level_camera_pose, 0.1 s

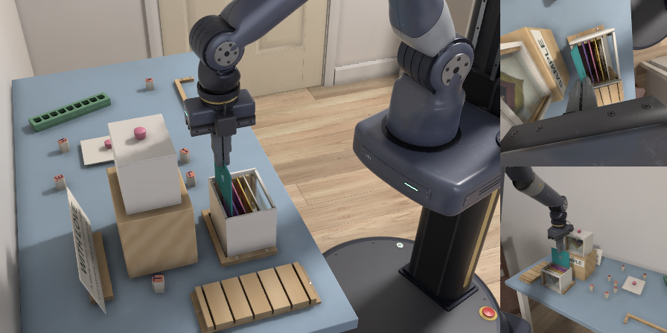R -55 667 859, 0 100 0, 95 0 30, 2. Camera 862, 0 62 78, 100 1 0
R486667465500600500595500530002

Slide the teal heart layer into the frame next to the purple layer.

R486672465500600500595500530000
